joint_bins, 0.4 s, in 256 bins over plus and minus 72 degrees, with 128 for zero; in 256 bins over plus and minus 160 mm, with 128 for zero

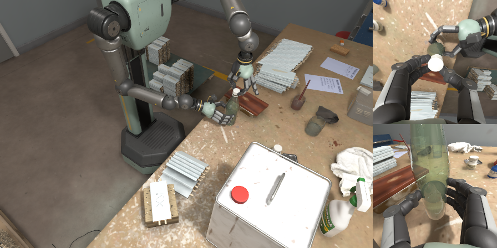R joints -3 -2 -7 102 -24 -25 92, 621 -29 68, 82 50 -27, 52 -86 0, 47, tips 0 -35 144, 23 31 147, 0 30 146, -23 30 146. L joints 111 -7 -118 54 -77 34 152, 630 -14 228, 0 0 -100, -100 -3 0, 14, tips 0 17 144, 23 -16 146, 0 -14 146, -23 -84 143. Torso joints 760. Camera 910 -822 938, -37 53 -76, 81 58 1

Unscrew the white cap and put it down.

128 128 128 128 128 128 128 65 128 128 128 128 128 128 128 128 128 128 128 128 134 127 123 129 130 136 130 0 128 128 128 128 128 128 128 128 128 128 128 128 129
